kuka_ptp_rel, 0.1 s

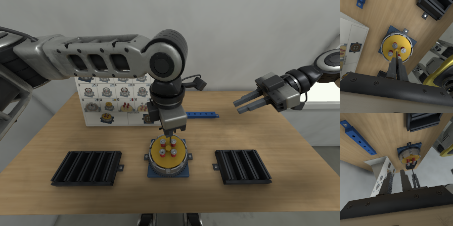R joints 79 78 -79 107 134 -69 110, 390 -230 1051, 0 77 -64, -100 0 0, 22. L joints 95 17 -84 118 97 -94 28, 305 5 1032, 0 0 -100, -96 -29 0, 4. Torso joints 437. Base. Head 0 47. Camera 120 0 1310, 68 0 -73, 0 -100 0

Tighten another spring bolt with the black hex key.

R: PTP_REL {A1 0.12, A2 0.01, A3 0.08, A4 -0.01, A5 0.05, A6 -0.14, A7 0.11}
L: PTP_REL {A1 0.88, A2 0.24, A3 -0.69, A4 -0.12, A5 0.51, A6 0.67, A7 11.86}
L: GRIP(0.2)
SET_torso({t1 -1.2})
